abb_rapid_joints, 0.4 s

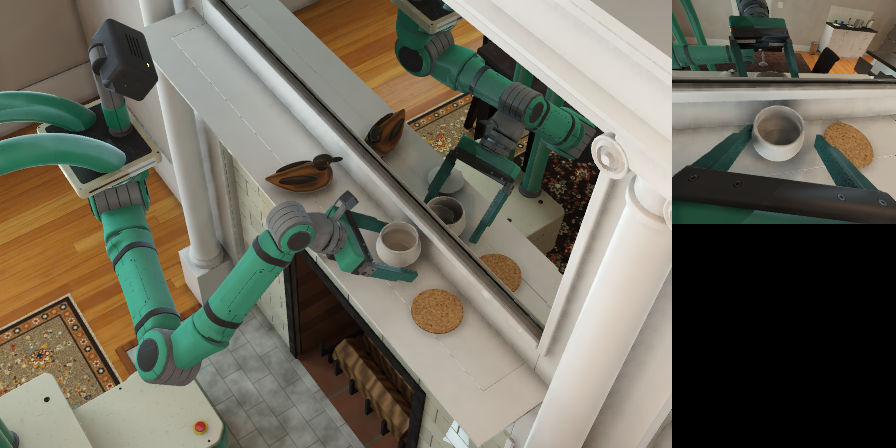R joints 107 84 -44 104 -94 85 8, 417 -536 32, 75 -20 -62, -26 -97 0, 114. Camera -267 -1313 1421, 35 51 -78, 82 -57 0
MoveAbsJ [107.1,83.9,-44.4,104.1,-93.7,85.3,8.0], vmax, fine, tool0;
g_MoveTo 113.6;

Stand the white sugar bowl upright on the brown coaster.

MoveAbsJ [107.0,83.5,-45.0,104.2,-94.1,84.7,8.0], vmax, fine, tool0;
